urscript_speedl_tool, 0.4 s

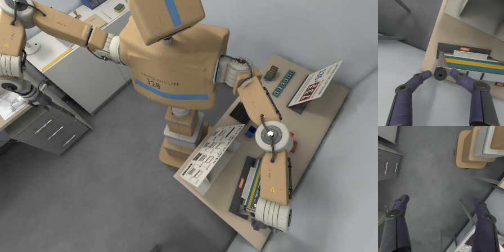R -659 703 409, 0 100 0, 96 0 -29, 126, tips 0 -74 146, 0 74 147. L 228 828 -28, 0 100 0, 25 0 97, 38, tips 0 27 146, 0 -27 147. Base. Camera 1149, -5 91 41, 100 5 0

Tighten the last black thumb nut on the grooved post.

speedl(in_tool([0.000, 0.000, 0.000, 0.00, 0.00, 0.00]), a=5) # right
rq_move(0) # right
set_thumb([0.000, 0.000, 0.000]) # right
set_index([0.000, 0.000, 0.000]) # right
speedl(in_tool([-0.001, 0.000, 0.006, 0.01, -0.01, -1.53]), a=5) # left
rq_move(178) # left
set_thumb([0.000, 0.000, 0.000]) # left
set_index([0.000, 0.000, 0.000]) # left
set_base([0.000, 0.000, 0.000])
